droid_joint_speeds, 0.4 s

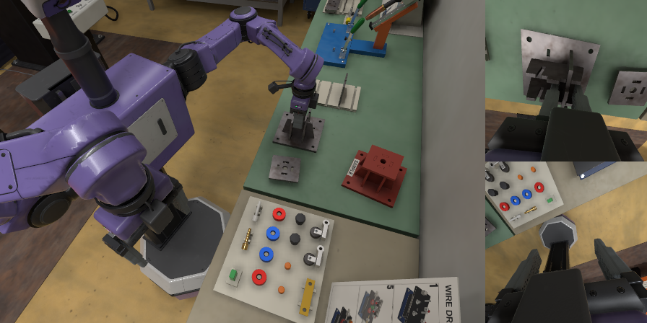R joints 170 33 43 104 6 -113 80, 389 -169 332, 0 0 -100, 0 -100 0, 94. L joints 106 94 80 125 -49 -117 84, 380 388 77, 0 0 -100, 23 -97 0, 26. Torso joints 702. Base. Camera 626 -225 767, -37 45 -81, 83 55 -7

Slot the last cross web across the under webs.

[0.00, 0.00, 0.00, 0.00, 0.00, 0.00, 0.00, 0.00, 0.10, -0.03, 0.11, -0.03, 0.27, -0.26, 0.02, 0.73, 0.000, 0.000, 0.000, 0.000]
